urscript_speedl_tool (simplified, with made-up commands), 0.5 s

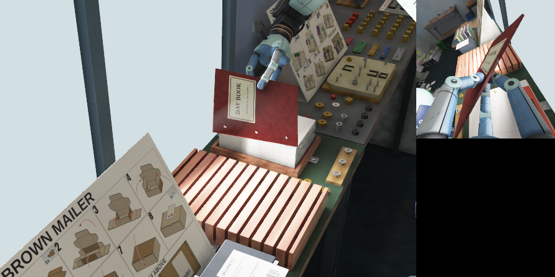R 126 692 1253, -37 43 -82, -37 74 56, 0, tips 0 -12 146, 5 3 146, -5 3 146. Base. Camera 894, 0 56 83, 100 0 0

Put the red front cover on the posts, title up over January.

speedl(in_tool([-0.080, 0.053, -0.061, 0.26, 0.44, 0.55]), a=5)
rq_move(210)
set_thumb([0.000, 0.000, 0.000])
set_index([0.000, 0.000, 0.000])
set_middle([0.000, 0.000, 0.000])
set_base([0.000, 0.000, 0.000])
